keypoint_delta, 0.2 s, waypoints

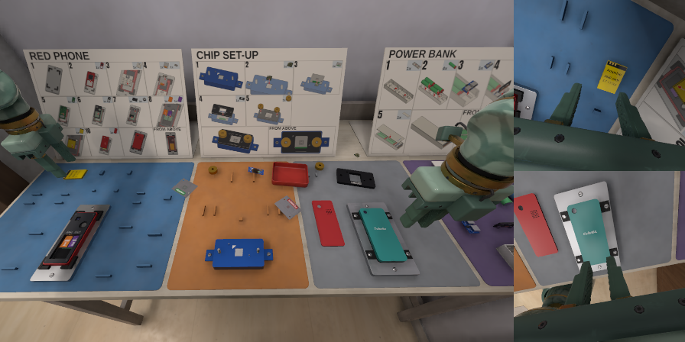R 289 337 186, 0 100 1, 100 0 2, 21. L -510 393 379, 1 100 -1, -19 1 98, 49. Base. Head 0 48. Camera 451, 0 74 67, 100 0 0

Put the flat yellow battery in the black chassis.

R500500500 L493511515505499503487501501 B500500500
